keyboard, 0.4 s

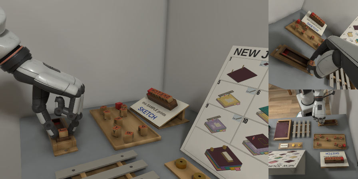R -178 246 490, 2 100 2, 90 -2 44, 10, tips 22 43 176, 24 85 179, 9 64 89, -14 61 79, -31 60 72. Base. Camera 295, 0 27 96, 100 -2 0

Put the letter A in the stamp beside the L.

> r25 w2 z22 thumb -1 -15 0 index -2 18 -1 middle 0 -3 10 ring 0 -3 8 little 1 -3 7
